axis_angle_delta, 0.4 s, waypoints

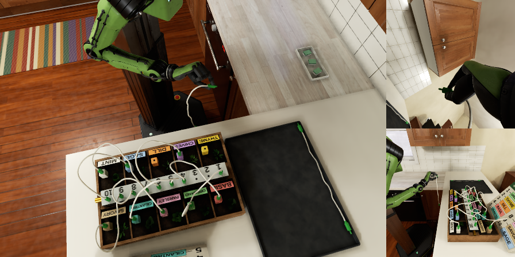R 374 -168 1167, 95 -18 -27, 32 44 84, 1, tips 15 35 124, 16 57 125, 7 45 63, -10 43 56. Base. Camera 613 -660 1934, -24 36 -90, 86 51 -2

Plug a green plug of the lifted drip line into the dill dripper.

position: 0.0 0.1 0.0; rotation: -0.87 0.30 -0.40 0.1; gripper: 0.0; thumb: 0.1 1.7 -0.6; index: 0.3 -1.6 -0.7; ring: 0.0 -0.1 0.0
base: 0.0 0.0 -11.2
